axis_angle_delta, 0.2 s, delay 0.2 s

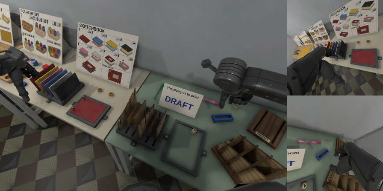R 341 -418 176, -9 -3 -100, 24 -97 0, 20, tips 15 22 124, 15 71 125, 7 43 74, -10 40 66, -21 39 60. L 486 292 283, 0 0 -100, -100 0 0, 96, tips 15 12 123, 21 -106 124, 4 -106 125, -13 -107 122, -28 -104 102. Base. Camera 72 -17 633, 63 -13 -76, -21 -98 0

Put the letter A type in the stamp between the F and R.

right position: -2.2 8.9 -8.0; rotation: 0.18 -0.46 0.87 9.3; gripper: 2.0; thumb: 0.0 0.0 0.0; index: 0.0 0.0 0.0; middle: 0.0 0.0 0.0; ring: 0.0 0.0 0.0; little: 0.0 0.0 0.0
left position: 0.0 0.0 0.0; rotation: -0.51 -0.84 -0.20 0.1
base: 0.0 0.0 0.0
